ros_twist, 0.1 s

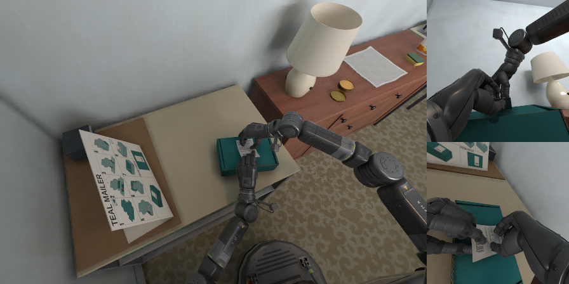R 648 136 898, -5 7 -100, 66 75 2, 22, tips 15 28 125, 21 65 125, 4 66 125, -12 66 121, -28 68 109. L 586 135 915, 85 -50 -19, -33 -20 -92, 9, tips 15 -29 124, 15 -64 125, 7 -44 74, -10 -41 65, -21 -39 59. Base. Camera 299 406 1629, 47 -15 -87, -25 -97 4

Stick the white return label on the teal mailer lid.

right_twist: {linear: {x: -0.003, y: -0.001, z: -0.040}, angular: {x: 0.00, y: 0.00, z: 0.00}}
right_gripper: {position: 0.023}
right_thumb: {thumb_x: 0.000, thumb_y: 0.000, thumb_z: 0.000}
right_index: {index_x: 0.000, index_y: 0.000, index_z: 0.000}
right_middle: {middle_x: 0.000, middle_y: 0.000, middle_z: 0.000}
right_ring: {ring_x: 0.000, ring_y: 0.000, ring_z: 0.000}
right_little: {little_x: 0.000, little_y: 0.000, little_z: 0.000}
left_twist: {linear: {x: 0.000, y: 0.000, z: 0.000}, angular: {x: 0.00, y: 0.00, z: 0.00}}
left_gripper: {position: 0.009}
left_thumb: {thumb_x: 0.000, thumb_y: 0.000, thumb_z: 0.000}
left_index: {index_x: 0.000, index_y: 0.000, index_z: 0.000}
left_middle: {middle_x: 0.000, middle_y: 0.000, middle_z: 0.000}
left_ring: {ring_x: 0.000, ring_y: 0.000, ring_z: 0.000}
left_little: {little_x: 0.000, little_y: 0.000, little_z: 0.000}
cmd_vel: {linear: {x: 0.000, y: 0.000}, angular: {z: 0.00}}
